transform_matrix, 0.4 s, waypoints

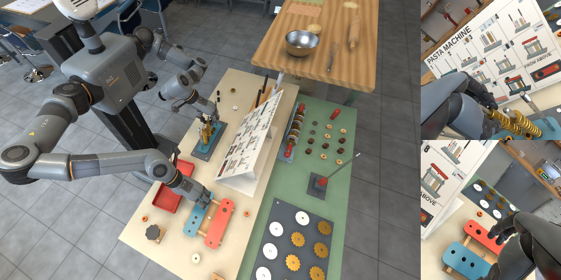R 624 -281 132, 0 -1 -100, 100 0 0, 70, tips 17 3 124, 28 90 125, 6 90 124, -16 90 121. L 522 24 174, 1 1 -100, -96 -27 -1, 13, tips 17 -34 123, 25 -63 125, 6 -62 123, -14 -58 121. Base. Camera 799 -430 857, -27 46 -85, 89 44 -5
right matrix: 0.004 1.000 -0.005 0.624 1.000 -0.004 -0.007 -0.281 -0.007 -0.005 -1.000 0.132; gripper: 0.070; thumb: 0.017 0.003 0.124; index: 0.028 0.090 0.125; middle: 0.006 0.090 0.124; ring: -0.016 0.090 0.121
left matrix: 0.270 -0.963 0.007 0.522 -0.963 -0.270 0.015 0.024 -0.012 -0.011 -1.000 0.174; gripper: 0.013; thumb: 0.017 -0.034 0.123; index: 0.025 -0.063 0.125; middle: 0.006 -0.062 0.123; ring: -0.014 -0.058 0.121
base: 0.000 0.000 0.000

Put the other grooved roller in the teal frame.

right matrix: 0.004 1.000 -0.004 0.624 1.000 -0.004 -0.007 -0.280 -0.007 -0.004 -1.000 0.133; thumb: 0.017 0.003 0.123; ring: -0.017 0.091 0.121
left matrix: 0.268 -0.963 0.002 0.516 -0.963 -0.268 0.011 0.016 -0.010 -0.005 -1.000 0.173; gripper: 0.000; thumb: 0.020 -0.047 0.118; index: 0.024 -0.051 0.120; middle: 0.006 -0.059 0.122
